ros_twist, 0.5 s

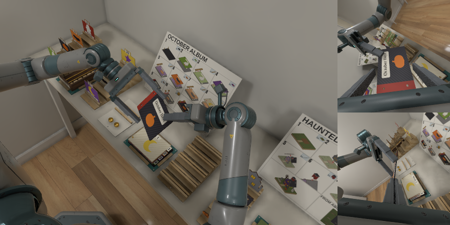R 561 -82 252, -24 80 -55, 64 -30 -71, 2. L 558 8 226, 17 -84 -52, -64 30 -71, 128. Base. Camera 170 -423 922, 47 41 -78, 70 -71 5

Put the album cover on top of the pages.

right_twist: {linear: {x: 0.000, y: 0.000, z: 0.000}, angular: {x: -0.02, y: 0.01, z: 0.00}}
right_gripper: {position: 0.042}
left_twist: {linear: {x: 0.000, y: -0.001, z: 0.000}, angular: {x: 0.00, y: 0.00, z: 0.00}}
left_gripper: {position: 0.109}
cmd_vel: {linear: {x: 0.000, y: 0.000}, angular: {z: 0.000}}
